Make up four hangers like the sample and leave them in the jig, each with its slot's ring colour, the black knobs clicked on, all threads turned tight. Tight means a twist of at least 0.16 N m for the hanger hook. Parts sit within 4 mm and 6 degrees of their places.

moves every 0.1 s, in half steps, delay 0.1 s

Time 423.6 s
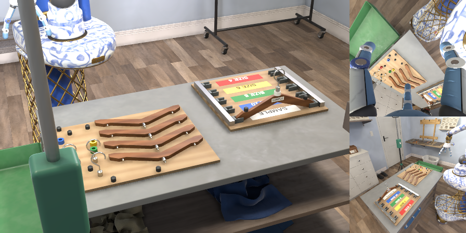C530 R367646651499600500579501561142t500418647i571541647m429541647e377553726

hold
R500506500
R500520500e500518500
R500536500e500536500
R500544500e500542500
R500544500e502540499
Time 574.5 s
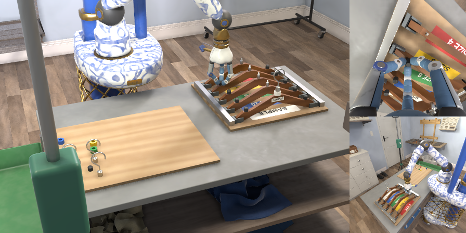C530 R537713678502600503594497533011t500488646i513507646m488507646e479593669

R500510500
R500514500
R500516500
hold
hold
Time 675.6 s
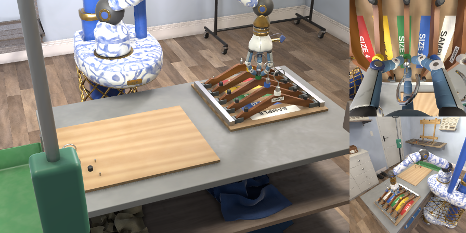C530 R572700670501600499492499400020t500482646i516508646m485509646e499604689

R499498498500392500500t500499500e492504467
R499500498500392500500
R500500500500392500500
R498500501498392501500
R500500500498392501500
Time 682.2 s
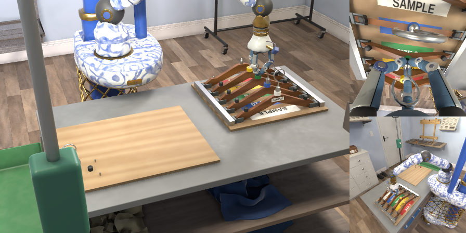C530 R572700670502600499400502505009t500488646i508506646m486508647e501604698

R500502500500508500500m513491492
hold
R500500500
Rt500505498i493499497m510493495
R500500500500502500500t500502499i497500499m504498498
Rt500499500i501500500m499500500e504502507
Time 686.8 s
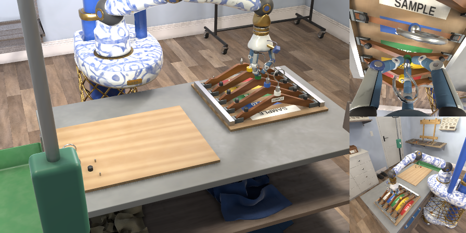C530 R572699670501600499400501500019t500483646i515509647m485508647e493617661

R500500500i495497499m505497499
R500500500500504500500t500499499i495497499m501500499
R500500500500516500500t500502499i498499499m503498498
R500500500500554500500t500506498i495497497m507496497
R500500500500590500500t500508497i492496495m510494495e502492509
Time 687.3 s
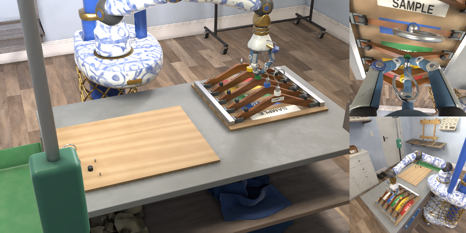C530 R572699670501600499401501511013t500485647i511506647m487508647e493616662

R500500500500604500500t500508497m510493495
R499500498502608499500i490497495m509491494
R500500500502608499500t500509496i489497495m509489494
R500500500500608500500i488497495
R500500500500608500500i488498495
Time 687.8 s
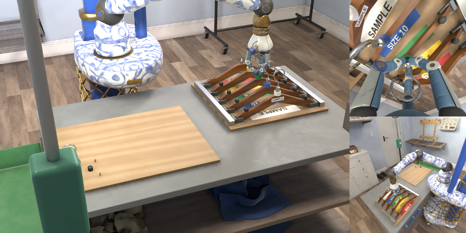C530 R572700670501600499456501590010t500486647i511504646m489509647e494613665

R500500500500608500500m509489494
R500500500500610500500
R500500500500610500500
R500500500502608499500
R500500500502608499500i489498495m510488493
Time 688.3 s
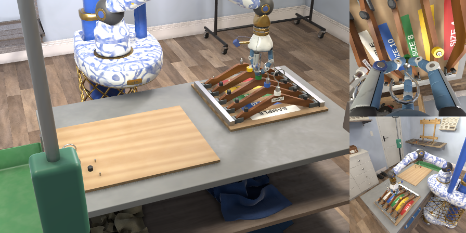C530 R572700670501600499556500583010t500486647i510505646m488508647e495609672

R498500501500608500500
R499500498500608500500e503492519
R499500498500608500500
R497500500500608500500
R497500500500608500500
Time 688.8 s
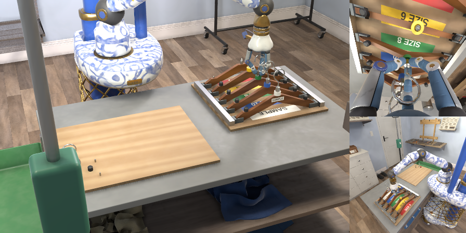C530 R572700670501600499600499494010t500487646i510506646m488508647e496606678

R499502498502608499500
R499502498502608499500
R497502500500608500500
R497502500500608500500
R496502498500608500500i489498495m509487493
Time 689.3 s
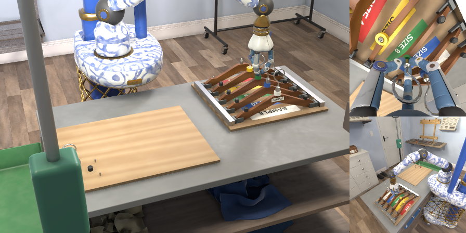C530 R572700670501600499545498411010t500487646i510506646m488508647e498604685

R496500498500608500500
R497502500500608500500
R498502501502608499500
R498502501502608499500i492495495
R500502500500608500500
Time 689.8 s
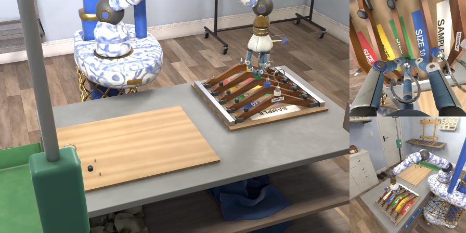C530 R572700670501600499445500416010t500486647i507508646m488506647e500604691

R500502500500608500500i494494496
R501502502502608499500
R500502500502604499500
R500502500500580500500
R501502502501554502500
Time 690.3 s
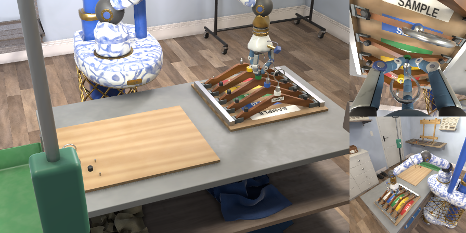C530 R572700670502600499400502501010t500486647i508507646m488506647e501604698

R501502502500528500500
Rt500510495i494494496m509489493
R501500502500500500500
hold
Rt500508496i496495497m507492495
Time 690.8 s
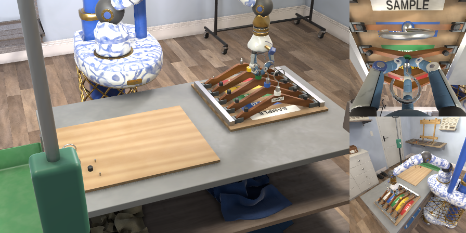C530 R572700670501600499402502519010t500486647i509507646m489506646e502605700

R500502500500500500500t500503499i498498499m502497499
Rt500499500i500501500m499500500
Rt500499500i501501500
R503500500500490500500t500498500i502501500m498500500
R500500500498452501500t500498500i502501500m498501500
R500500500498412501500t500497500i503501500m497501500
R500498500500394500500t500498500e491494468
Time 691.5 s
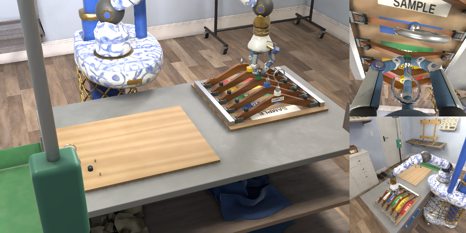C530 R572700670501600499400501494016t500483647i511509646m486508647e502605699

R499498498500392500500i503501500
R499498498500392500500i503500500m499501500
R500498500500392500500
R500498500500392500500
R499500498498392501500
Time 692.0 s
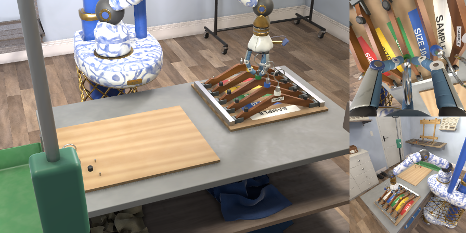C530 R572700670501600499455500411021t500481647i515510646m484509647e500604692

R499500498498392501500
R500498500500392500500
R500498500500392500500
R500500500500392500500
R500500500500392500500
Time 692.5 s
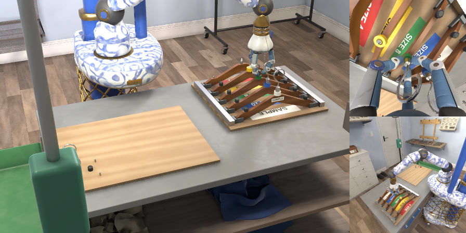C530 R572700670501600499555498416021t500481647i515510646m484509647e498604685

R499500498498394501500
R497500500498394501500
R500498500500392500500
R500498500500392500500
R500500500498392501500
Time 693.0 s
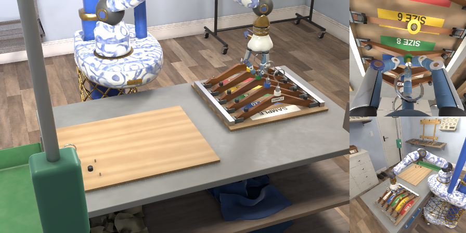C530 R572700670501600499600498494021t500481647i515510647m484509647e496605678

R500500500498392501500
R500500500498392501500
R499498498498392501500e493514471
R498498501500392500500
R500500500501392502500
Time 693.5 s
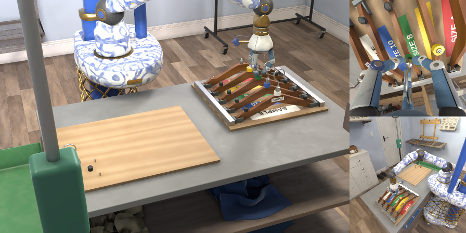C530 R572700670501600498546501589021t500481647i515510647m484509647e495608672

R500500500498392501500
R500500500498392501500
R497498500500392500500
R499500498500392500500
R500500500498392501500
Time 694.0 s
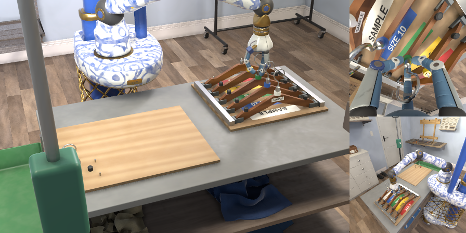C530 R572700670501600499446501584021t500481647i515510647m484509647e494612666

R500498500498392501500
R500498500500396500500
R499500498500418500500
R499500498500442500500
R500500500500470500500
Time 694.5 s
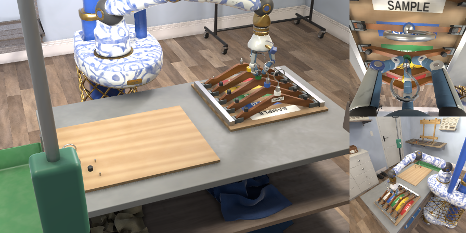C530 R572700670501600499400501510021t500481647i515510646m484509647e493616662

R500500500500490500500
hold
hold
Rt500504500i498498500m503498500
R500498500500498500500t500506500i496497500m505497500
Rt500506500m505497500
